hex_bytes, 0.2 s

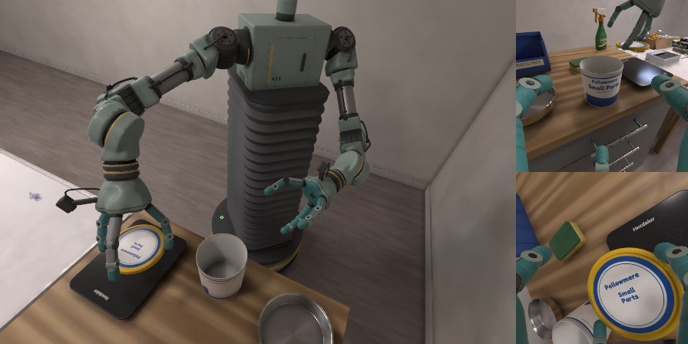R -213 484 301, 7 86 -50, -4 50 86, 128, tips 0 -70 147, 64 34 146, -64 34 146. L 106 503 434, -79 20 -58, -59 -49 64, 122, tips 0 69 146, 60 -35 146, -60 -34 146. Camera 625, 5 65 76, 100 -8 0

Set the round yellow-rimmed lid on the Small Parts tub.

5F476F7C17A774676D3528008008008008008008008008008017FF800800800800245800800800800800800800800800
